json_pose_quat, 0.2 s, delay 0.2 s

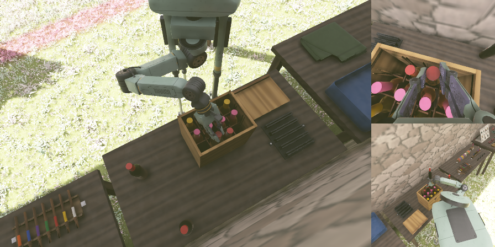R 654 149 1030, 36 43 -82, 77 -64 0, 29. Base. Camera 960 98 1860, -38 -10 -92, -12 99 -6
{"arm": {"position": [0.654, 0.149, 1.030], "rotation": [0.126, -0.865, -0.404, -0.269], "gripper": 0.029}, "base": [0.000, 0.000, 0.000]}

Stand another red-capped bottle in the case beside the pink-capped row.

{"arm": {"position": [0.652, 0.148, 0.985], "rotation": [0.126, -0.866, -0.404, -0.265], "gripper": 0.000}}
